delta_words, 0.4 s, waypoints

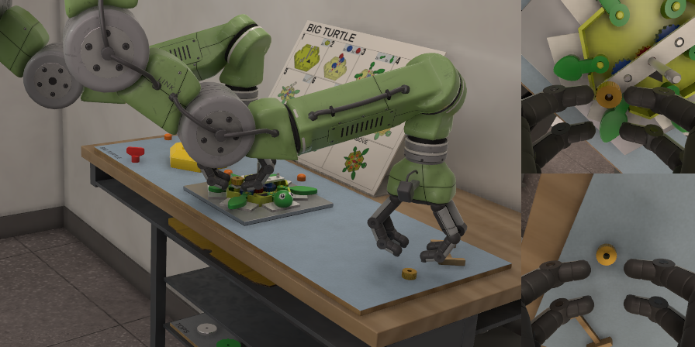R 248 486 1122, 0 100 0, -90 0 44, 27, tips 18 -21 130, 18 21 131, -18 22 131, -18 -21 131. L -19 480 1366, 0 100 0, 100 0 -8, 24, tips 19 20 131, 18 -20 131, -18 -19 130, -18 19 130. Base. Camera 522, 2 31 95, 100 -5 0

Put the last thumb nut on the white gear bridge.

R right 0t500500500i500500500m500500500r500501500 L right 6 ccw 17 close 1i500500500m500499500r500500500 B500500500
